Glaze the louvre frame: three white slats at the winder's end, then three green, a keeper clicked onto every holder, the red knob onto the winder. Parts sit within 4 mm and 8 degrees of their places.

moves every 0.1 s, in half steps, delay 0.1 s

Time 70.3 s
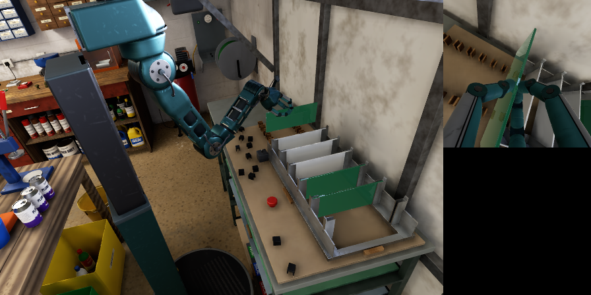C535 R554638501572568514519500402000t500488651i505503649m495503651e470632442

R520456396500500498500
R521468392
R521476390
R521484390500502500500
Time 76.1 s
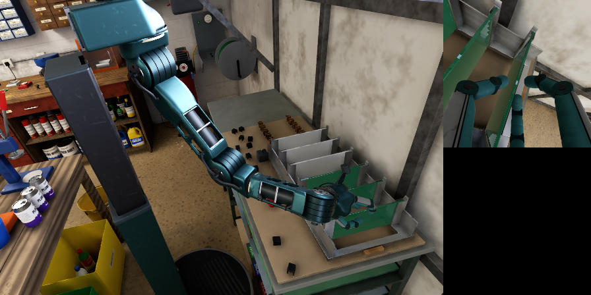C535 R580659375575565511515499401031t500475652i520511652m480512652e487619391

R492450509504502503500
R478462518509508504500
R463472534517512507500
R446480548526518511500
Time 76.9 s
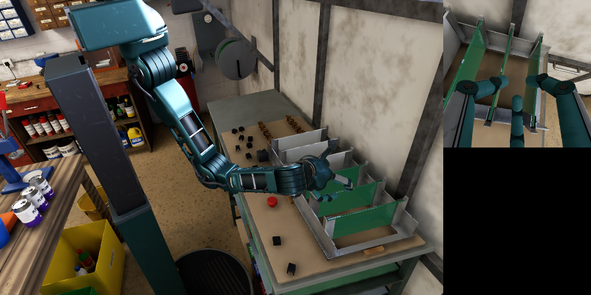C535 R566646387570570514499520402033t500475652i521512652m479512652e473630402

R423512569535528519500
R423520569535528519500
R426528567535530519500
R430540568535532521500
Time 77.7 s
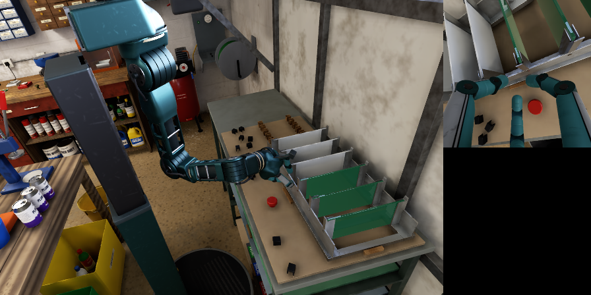C535 R534657416556579524449556435033t500475652i521512652m479512652e438638428

R471554535519522516500
R479540526514516511500
R486526518509510508500
R494512509
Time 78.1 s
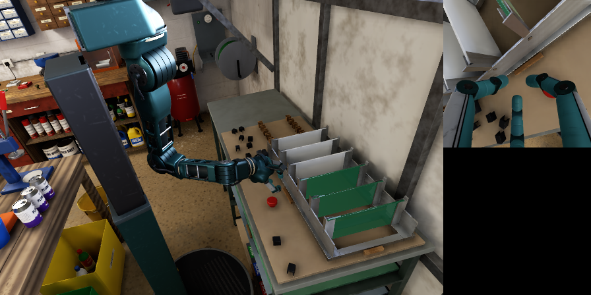C535 R526670426551582528430558457033t500475652i521512652m479512652e427636434

R499504504502502500500
R500502500
R500500498500500500500
hold
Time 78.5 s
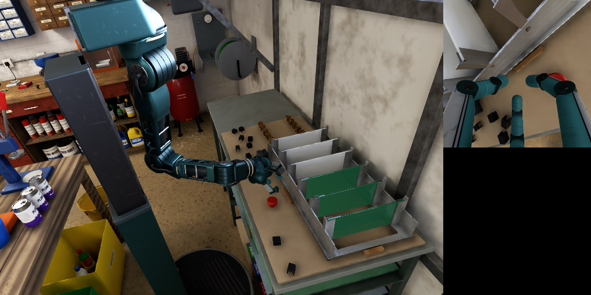C535 R525672427550582528429558460033t500475652i521512652m479512652e425635434

hold
R500500500
hold
R500490500e500490500
R500474500e500474500
R500458500e500460500
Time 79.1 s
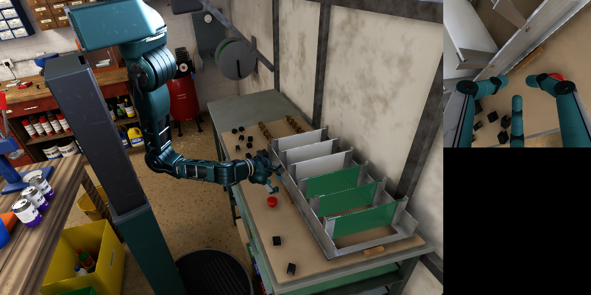C535 R525671427550582528429557460033t500475652i521512652m479512652e425635434

R500450500e500456500
R500448500e500456500
R500454500e500458500
R500468500e500458500
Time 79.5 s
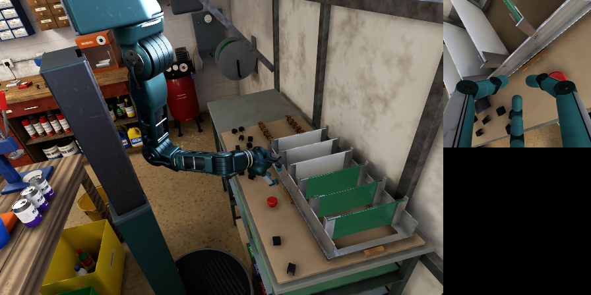C535 R525661427550582528429557460033t500475652i521512652m479512652e425626434

Re498472500
hold
hold
hold
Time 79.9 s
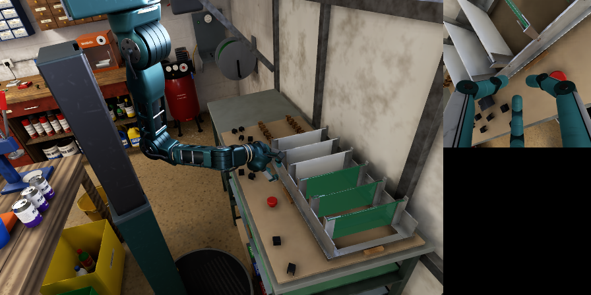C535 R525657427550582528429557460033t500475652i521512652m479512652e425620434

hold
R500498500 B500500499
B500500492
B500500480
B500500464
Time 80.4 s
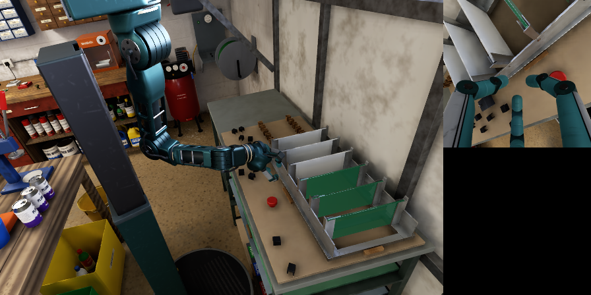C535 R525657426550582528428557460033t500475652i521512652m479512652e426620434

B500500451
R500500498 B500500440
B500500433
R500500498 B500500428
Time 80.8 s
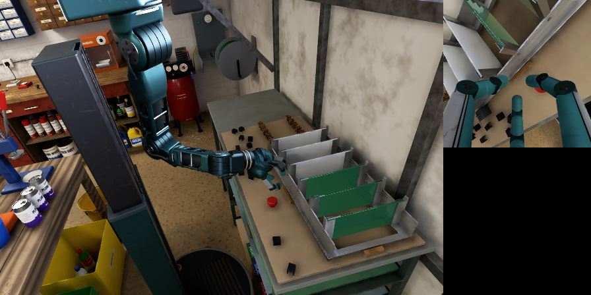C535 R526657413553582521424557470033t500475652i521512652m479512652e428620434

B500500425
B499500426
B499500430
B500500438
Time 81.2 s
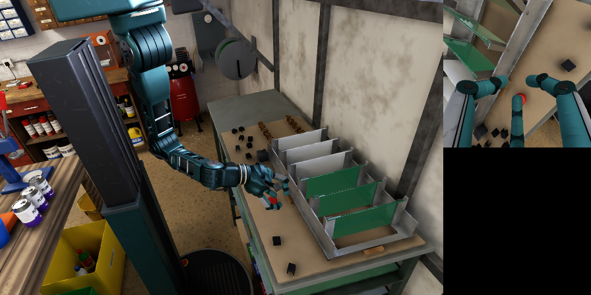C535 R523657391557582509419557488033t500475652i521512652m479512652e433620433

B500500448
B500500461
R501500502 B499500474
R501500502 B500500489
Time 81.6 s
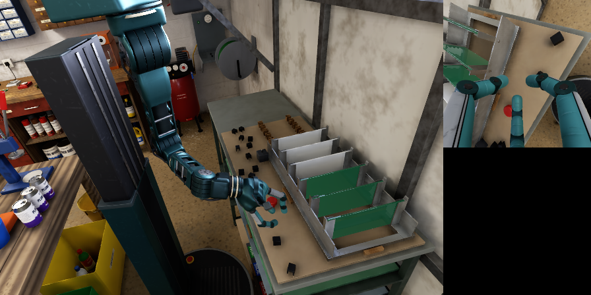C535 R518657376557582500418557501033t500475652i521512652m479512652e436620432

R501500504
R501500502
hold
hold
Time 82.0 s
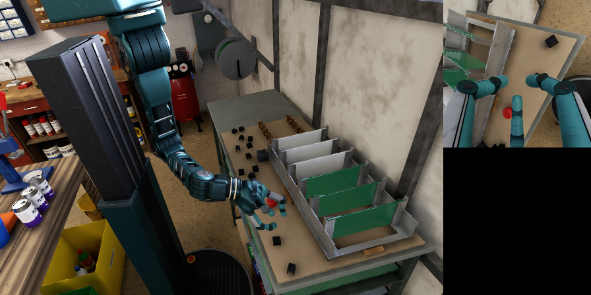C535 R518657375557582499418557502033t500475652i521512652m479512652e436620432

R500510500
R501522502
R501542502
R501560502500498500500
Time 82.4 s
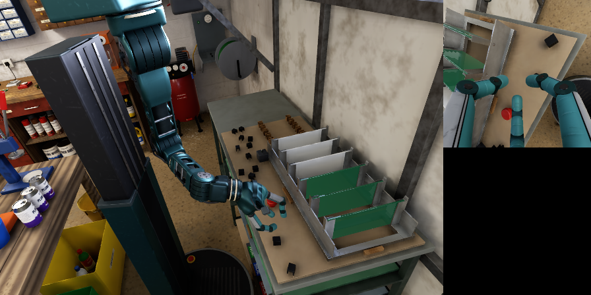C535 R518659375557582499418557502033t500475652i521512652m479512652e436620432

R501570502
R501568504
R501550502
R500530500
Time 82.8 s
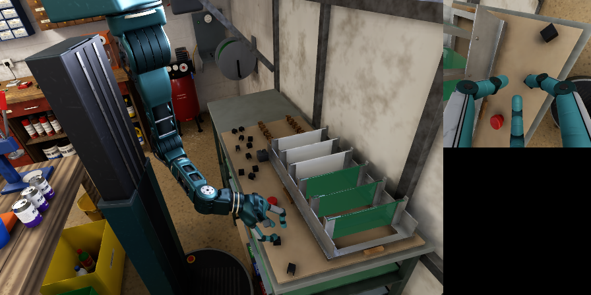C535 R518673375557582499418557502033t500475652i521512652m479512652e437621431

R500514500
hold
hold
hold
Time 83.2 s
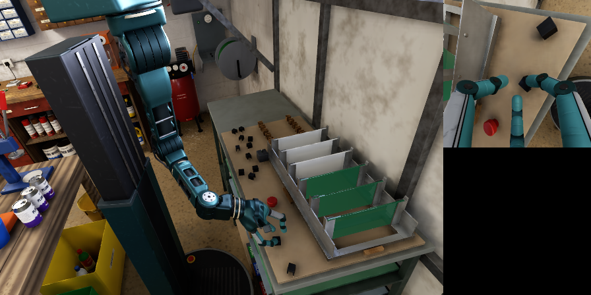C535 R518677375557582499418557502033t500475652i521512652m479512652e437621430

R497506499
R497514497
R499520498
R500522500
R500520500
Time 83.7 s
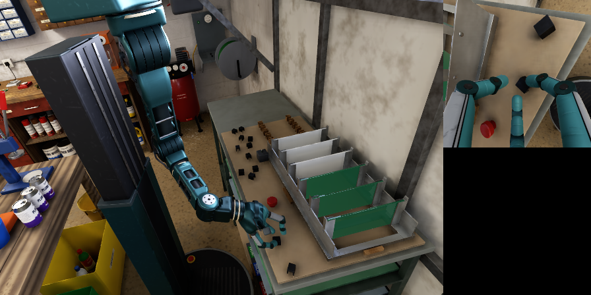C535 R518680375557582499418557502033t500475652i521512652m479512652e438621429

R499516498t500502500i498499500m502499500
R500510500t500508500i493496500m507496500
R500506500t500502500i499499500m502499500
Rt500504498i494497497m506496497
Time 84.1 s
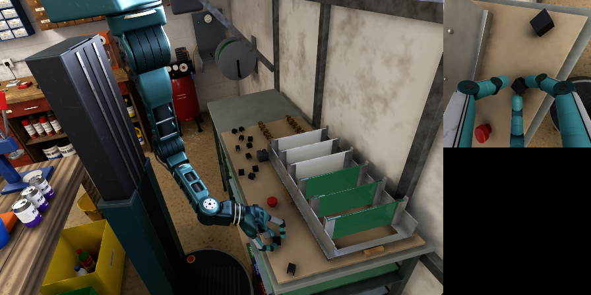C535 R518683375557582499418557502030t500477652i520512652m480512652e438621428

Rt500503500i497498500m503498500
Ri501501501m499501501
Rt500502501i502501501
Rt500499500i498499499m503498499
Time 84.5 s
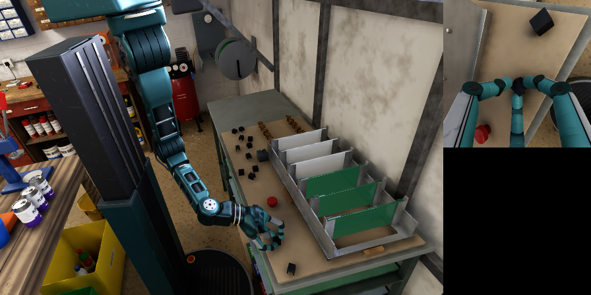C535 R518683375557582499418557502021t500483652i517510652m483510653e438621428

Rt500504498i492495497m509495496
Rt500508496i487492494m514492493
Rt500509496i486492493m514492493
hold
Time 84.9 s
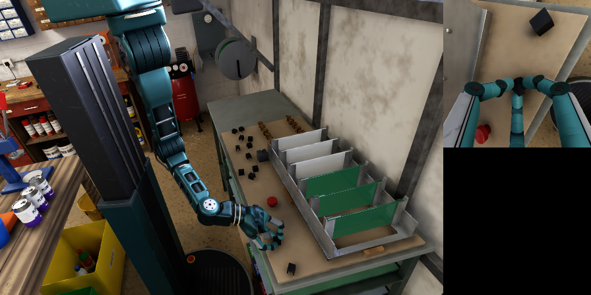C535 R518683375557582499418557502016t500487650i516509652m485509652e438621428

R500490500
R501476502
R510456505500498500500
R525436510500494500500
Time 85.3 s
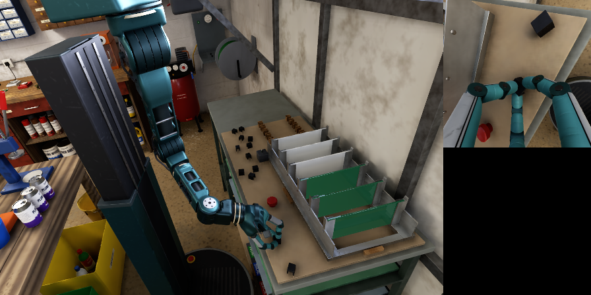C535 R518681375557582499418557502013t500492648i516509652m485509652e438621429

R545422518500492500500
R560418525502488499500
R569416533501486497500
R570418536501486497500
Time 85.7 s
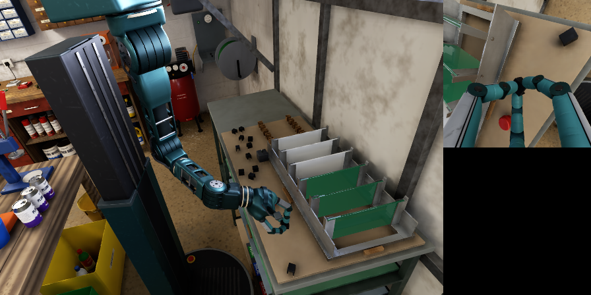C535 R526666379557582503418557497013t500492648i516509652m485509652e436621426

R570424541501488497500
R571434543501488496500
R568462541501488496500
R562492535501490496500
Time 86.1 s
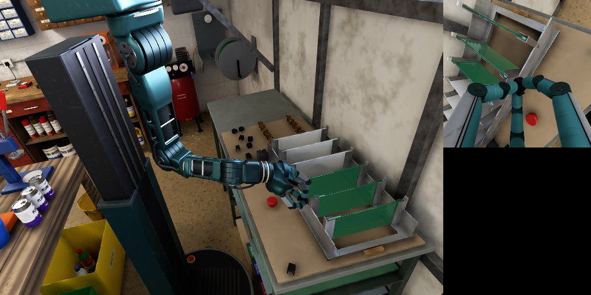C535 R541650387558581508420559489013t500492648i516509652m485509652e440622419

R542514523501492497500
R521520512
R508514504
hold
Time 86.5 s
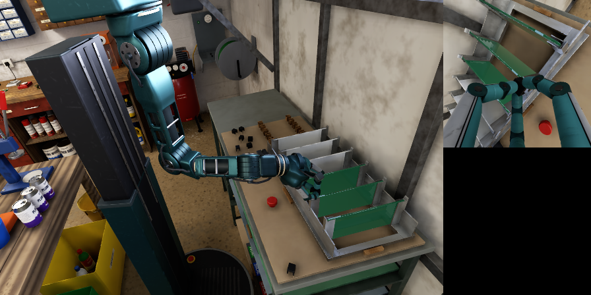C535 R551651393559580512421560485013t500492648i516509652m485509652e446623415

hold
hold
hold
hold
hold
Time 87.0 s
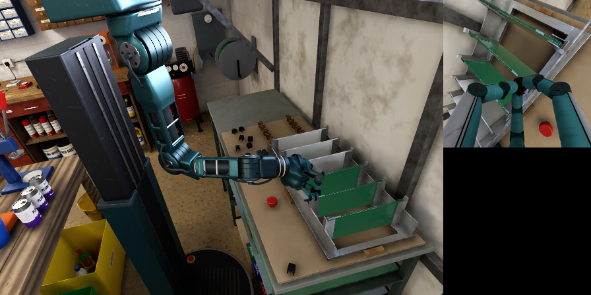C535 R551651393559580512422560485013t500492648i516509652m485509652e446623415

hold
R500500500
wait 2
R502508499497496499500
R500514500497494499500
R500518500
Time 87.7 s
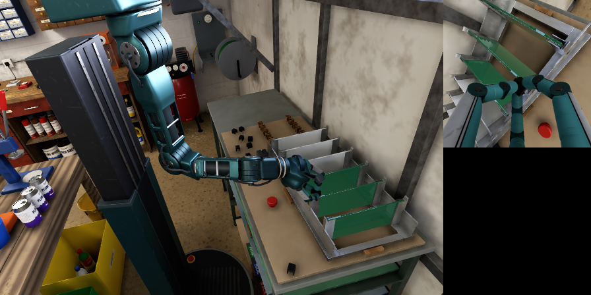C535 R551652393559580512422560483013t500492648i516509652m485509652e446623415

R500520500500498500500
R500522500
R500522500
R498520501
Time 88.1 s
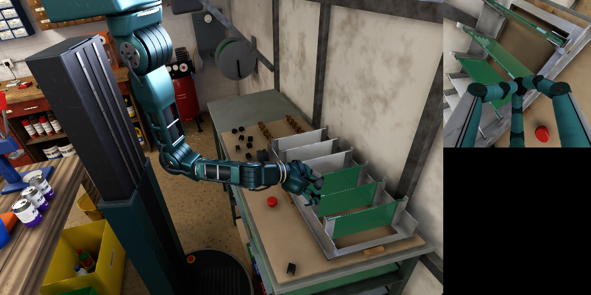C535 R551656393559580513422560482013t500492648i516509652m485509652e446623414

R497518499
R497522499
R497526499499500503500
R496532499
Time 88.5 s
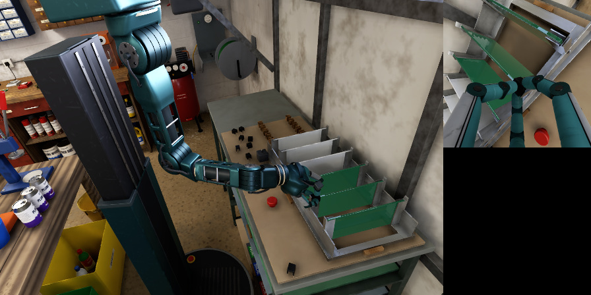C535 R551658393560579513424562482013t500491648i516509652m485509652e446623415

R496536499
R496536499
R496538499
hold
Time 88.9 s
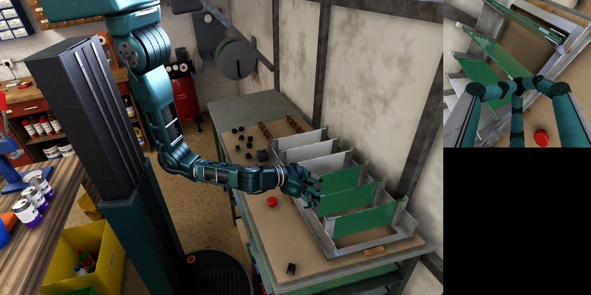C535 R551658393562578513424563482013t500490648i516509652m485509652e446623415

R497538497
hold
hold
R499524498
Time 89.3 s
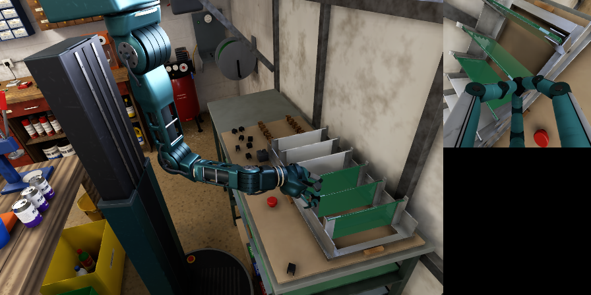C535 R551658393562578513425563482013t500490648i515509652m485509652e446623415

R502512499t500501500i490494495m510494495
R502504499i497498499m503498499
R502498499t500499500i501500500m499500500
R502496499t500498500
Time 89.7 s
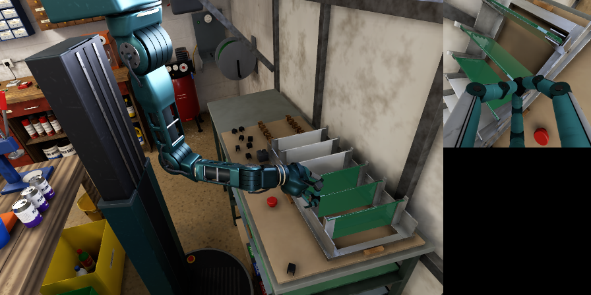C535 R551658393560579513423561482014t500491648i516509652m484509652e446623415

R500492500t500497500i501501499m499501499
R500484500t500496500i502501499m499501499
R500476500t500496501i503502500m498501500
R499468503498498501500m498501500
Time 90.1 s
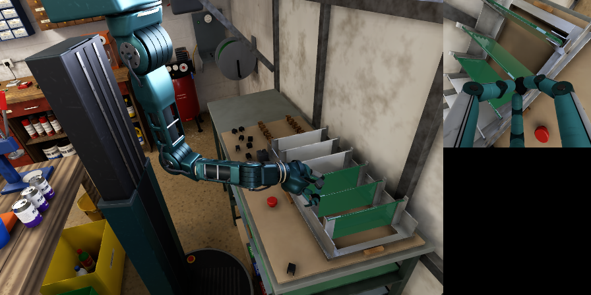C535 R551656393559580512422560482020t500487648i518510651m482510652e446623415

R496462506496496501500t500495502m497502500
R487470517491488503500t500493503
R477484532483478506500t500492503i501501501
R468498546476466509500m499501501
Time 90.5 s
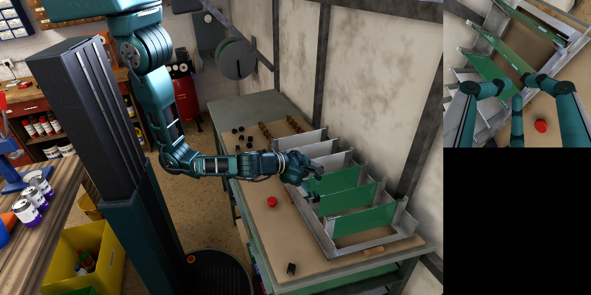C535 R549649395557581512423558474028t500480650i520512652m479512652e446623415

R460508555471458513500t500497501
R456516560469452515500t500498501
R453520564469446515500
R453524566471444515500
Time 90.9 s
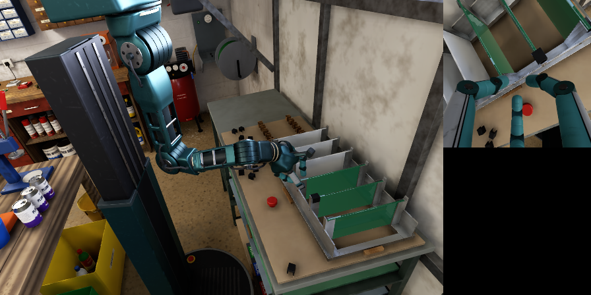C535 R540651407545589509432541439032t500476652i521512653m478513653e443623416

R453528566472444516500
R455532565474444518500
R455534565477442519500
R457536564481442519500
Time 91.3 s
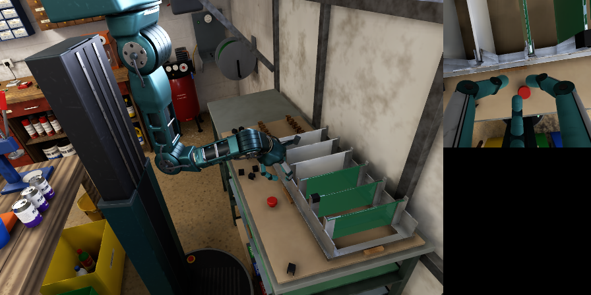C535 R530658421531595506461519410033t500476652i521512653m478513653e442623415

R457536564483442519500
R457538564483442519500
R457540564486440520500
R458540562490442520500
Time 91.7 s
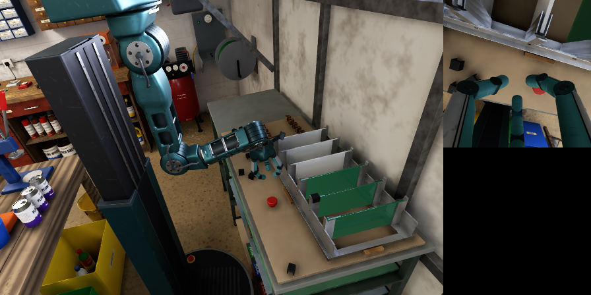C535 R520666435516599503502502400033t500476652i521512653m478513653e446623414

R463538558492448520500
R468536548495456515500
R477532536498466511500
R485526522499480509500
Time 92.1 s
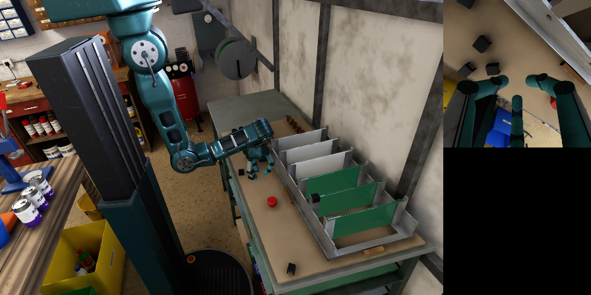C535 R512674446503600500537499407033t500476652i521512653m478513653e452623415

R493520511499490504500
R497512503501496502500
hold
hold
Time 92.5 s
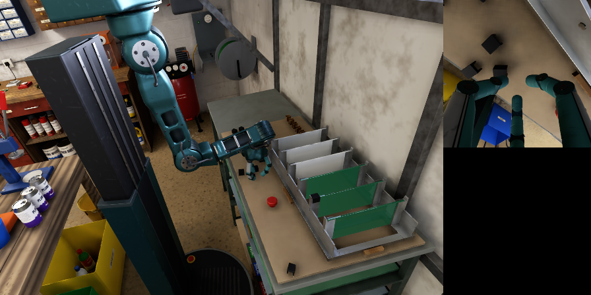C535 R511678448500600500544500410033t500476652i521512653m478513653e455622416

hold
R501512502
R503522501
R503520501
R500514500
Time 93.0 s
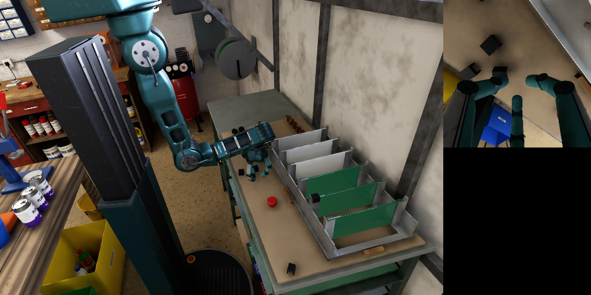C535 R511680449500600500544500410033t500476652i521512653m478513653e455622416

R496508501
R492506503t500498501
R489506506
R484506510
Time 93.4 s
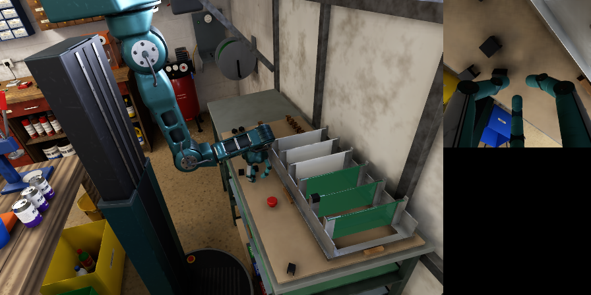C535 R511681449500600501544500410031t500478651i521512653m478513653e455622416

R486506509t500496502
R489504506t500495502
R492500503t500494503
R496496501
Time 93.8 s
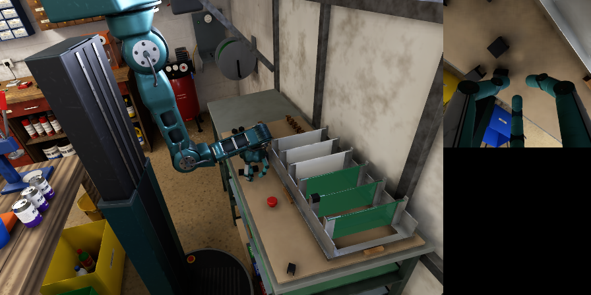C535 R508681451500600500544500410031t500478651i521512653m478513653e453623416

R498486501t500495502
R499480498
R499484498t500501499
Rt500503499
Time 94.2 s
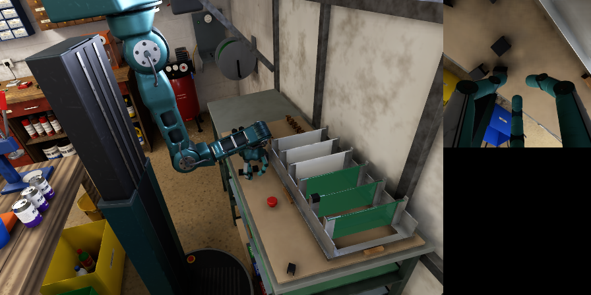C535 R508679451500600500544500410035t500472654i521512653m478513653e452623416

Rt500503499
Rt500502499
hold
R499496503499504496500
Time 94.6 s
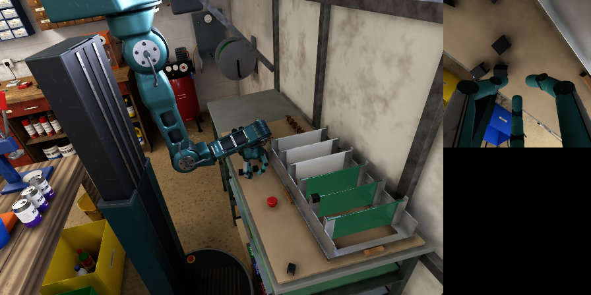C535 R508678451500600500544500410033t500475653i521512653m478513653e453623416

R496490506495508493500
R493486509490516484500
R490484514486524478500
R485488518482534468500
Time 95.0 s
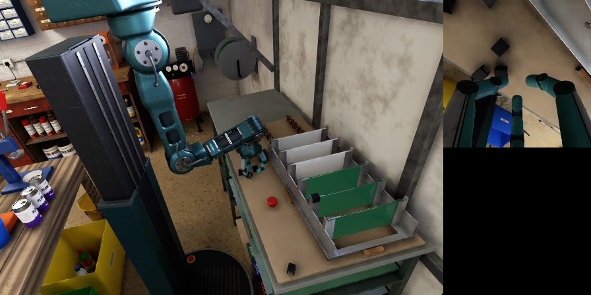C535 R507676452505600496538494408033t500475652i521512653m478513653e449623415

R483492519481540460500
R481496519484540455500
R484498521488536453500
R487504517491530458500
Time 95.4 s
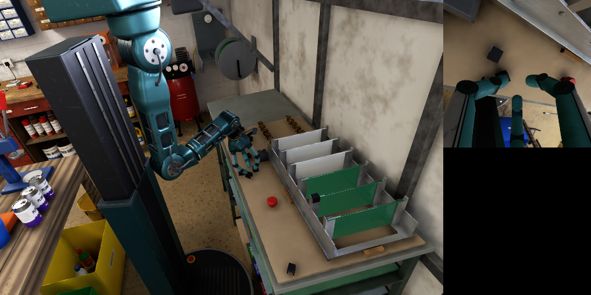C535 R504674456532592476503474404033t500475652i521512653m478513653e440622408

R492510513494524466500
R495516510496514478500
R498518505499506490500
R498512501
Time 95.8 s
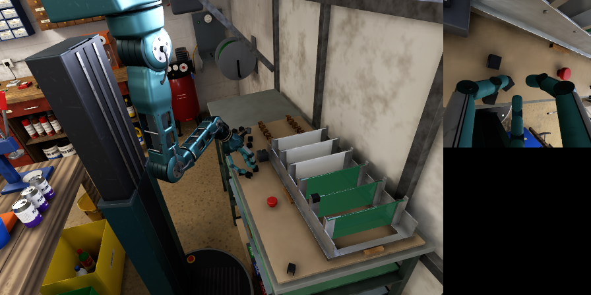C535 R503676458546582467484471406033t500475652i521512653m478513653e441622403

hold
hold
hold
R500506500500504500500
R500512500499506498500
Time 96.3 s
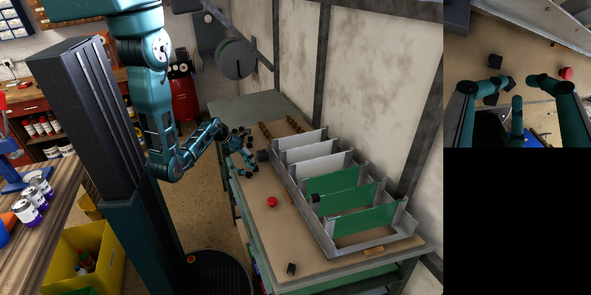C535 R503677458546582467483471406033t500475652i521512653m478513653e441622403

R500520500
R500524500
R500522500
R500516500t500503500i497498500m503498500
